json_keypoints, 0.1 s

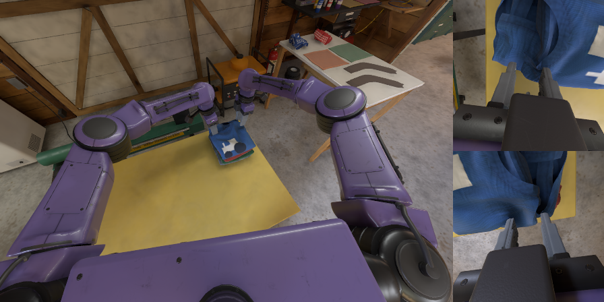R 636 -153 125, -3 9 -99, 96 27 -1, 36. L 606 -11 118, 3 -11 -99, -96 -28 0, 36. Base. Head -8 58. Camera 119 -9 683, 53 -7 -85, -14 -99 0
{"right": {"points": [639.5, -164.4, 244.7, 608.6, -160.7, 125.5, 662.6, -145.6, 125.2]}, "left": {"points": [601.8, 2.7, 236.7, 578.8, -18.8, 117.6, 632.5, -3.1, 117.6]}, "base": [0.0, 0.0, 0.000], "head": [-0.138, 1.011]}

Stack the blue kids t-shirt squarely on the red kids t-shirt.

{"right": {"points": [638.2, -164.0, 220.5, 607.7, -160.7, 101.1, 661.6, -145.6, 100.9]}, "left": {"points": [600.3, 2.2, 213.6, 577.3, -18.8, 94.4, 631.0, -3.2, 94.4]}}
